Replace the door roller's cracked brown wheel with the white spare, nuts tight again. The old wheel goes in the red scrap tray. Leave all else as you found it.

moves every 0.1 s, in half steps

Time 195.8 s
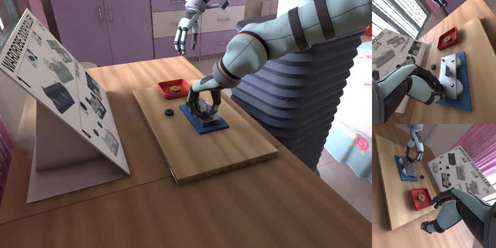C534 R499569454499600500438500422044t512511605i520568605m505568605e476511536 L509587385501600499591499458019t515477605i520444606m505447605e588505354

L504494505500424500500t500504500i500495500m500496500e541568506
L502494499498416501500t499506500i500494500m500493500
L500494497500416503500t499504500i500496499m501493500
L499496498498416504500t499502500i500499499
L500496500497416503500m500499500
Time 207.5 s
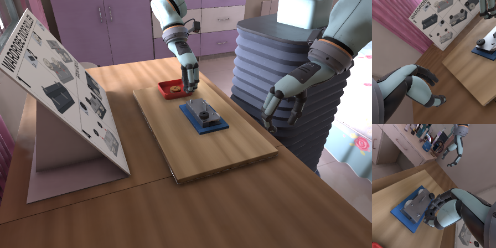C534 R500578404500600500542500409016t513523604i520551605m505552605e481512494 L541569347500600500593500537033t513484605i520438605m505438605e631495351

R514512507500468500500
R505512503502486499500
R501506502t501512496i499495498
Rt500510497i500496499m500495498
hold
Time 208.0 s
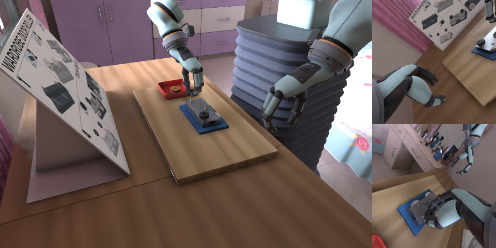C534 R502581405501600500555500417016t513523604i520551605m505552605e483516493 L541569347500600500593500537033t513484605i520438605m505438605e631495351

hold
R501502507498500501500
R501506507
R502508506
R503506503
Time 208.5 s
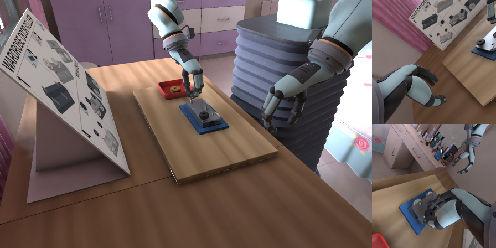C534 R502583405500600500555500417016t513523604i521551605m506552605e483517493 L541569347500600500593500537033t513484605i520438605m505438605e631495351

R501504502
R501502502500500503500
R501500502
R502500499500500500500
hold
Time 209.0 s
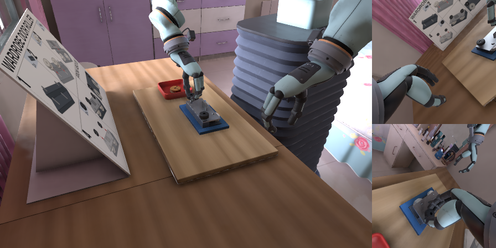C534 R502584405499600500555500417016t513523604i520551605m506552605e484518492 L541569347500600500593500537033t513484605i520438605m505438605e631495351

R501500502
R501502502
R501504502t501510498
hold
hold
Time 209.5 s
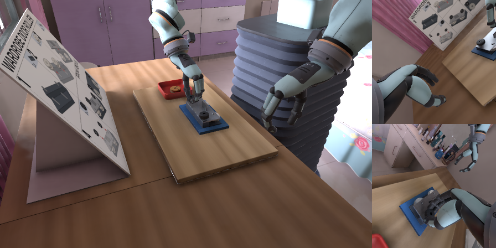C534 R502586405500600500555500417017t513523604i520551605m506552605e484519492 L541569347500600500593500537033t513484605i520438605m505438605e631495351

hold
R501498504
R500500503500502500500
R500500503
R501500504500506500500
